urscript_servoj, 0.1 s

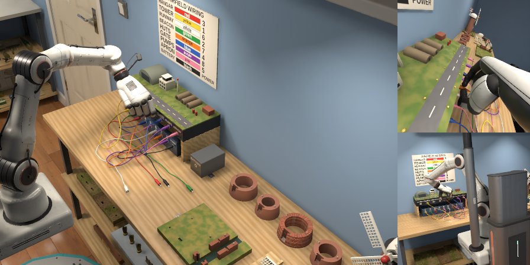R joints -25 23 91 -70 95 107, 645 129 120, 24 -9 -97, -6 -100 7, 0, tips 23 51 155, 26 79 158, 9 64 89, -15 61 80, -31 60 73. Torso joints 408. Base. Camera -134 -1266 1181, 48 65 -59, 80 -60 0
servoj([-0.4433, 0.3945, 1.5873, -1.2202, 1.6652, 1.8680])
rq_move(255)
set_thumb([0.023, 0.051, 0.155])
set_index([0.026, 0.079, 0.158])
set_middle([0.009, 0.064, 0.089])
set_ring([-0.015, 0.061, 0.080])
set_little([-0.031, 0.060, 0.073])
set_torso([0.408])
set_base([0.000, 0.000, 0.0000])

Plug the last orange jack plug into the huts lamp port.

servoj([-0.4444, 0.3911, 1.5917, -1.2208, 1.6646, 1.8718])
rq_move(239)
set_thumb([0.023, 0.044, 0.154])
set_index([0.025, 0.088, 0.157])
set_middle([0.009, 0.063, 0.094])
set_ring([-0.015, 0.061, 0.083])
set_little([-0.031, 0.059, 0.074])
set_base([0.000, 0.000, -0.0002])
